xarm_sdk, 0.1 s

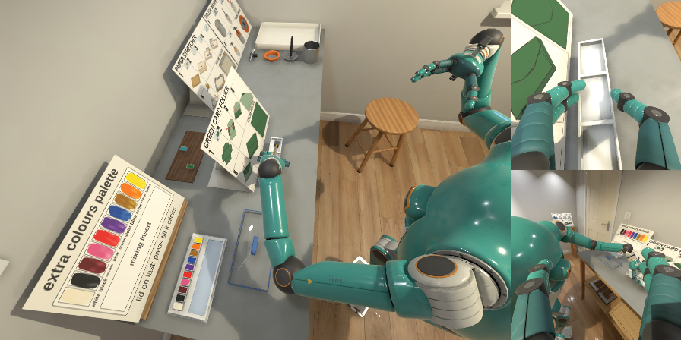R 293 -199 388, 3 99 -11, 99 -1 12, 126, tips 0 -75 146, 12 74 147, -12 74 147. L 634 98 52, 43 -56 -70, -86 -48 -15, 39, tips 0 30 145, 12 -22 145, -12 -32 147. Base. Camera 255 510 847, 42 -34 -84, -70 -71 -7
right.set_servo_cartesian([292.7, -198.7, 388.3, 131.9, -80.6, 136.8])
right.set_gripper_position(850)
right.move_thumb(0.0, -74.9, 145.6)
right.move_index(11.5, 73.6, 146.7)
right.move_middle(-11.5, 73.6, 146.7)
left.set_servo_cartesian([633.6, 97.8, 51.8, -168.0, -44.0, -69.4])
left.set_gripper_position(266)
left.move_thumb(0.0, 29.6, 145.0)
left.move_index(11.5, -22.2, 145.1)
left.move_middle(-11.5, -31.8, 146.7)
base.move(0.0, 0.0, 0.0)

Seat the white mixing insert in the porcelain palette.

right.set_servo_cartesian([292.5, -198.5, 388.3, 132.0, -80.6, 136.7])
left.set_servo_cartesian([608.4, 125.0, 76.8, -168.1, -44.0, -69.4])
left.set_gripper_position(166)
left.move_thumb(0.0, 21.8, 143.1)
left.move_index(11.5, -22.4, 144.9)
left.move_middle(-11.5, -20.6, 144.6)
